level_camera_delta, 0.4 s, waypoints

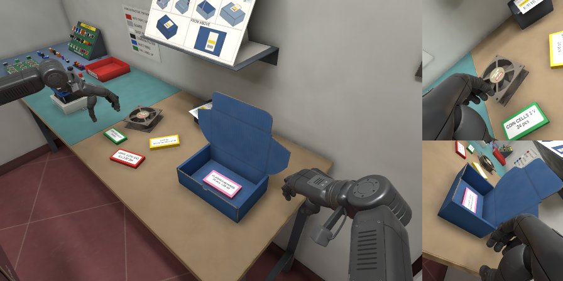R 190 525 385, 2 96 27, -57 -21 79, 30, tips 15 25 124, 21 69 125, 4 70 125, -13 69 122, -28 72 109. L -410 532 810, 1 100 1, -69 1 -73, 77, tips 15 -1 124, 21 -93 125, 4 -93 125, -12 -94 122, -28 -95 107. Base. Camera 643, -2 64 77, 100 3 0

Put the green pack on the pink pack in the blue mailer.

R500500500500500500501t500500500i500500500m500500500r500500500l500500500 L509596490505500495484t500491500i500510500m500509500r500509500l501509502 B500500500
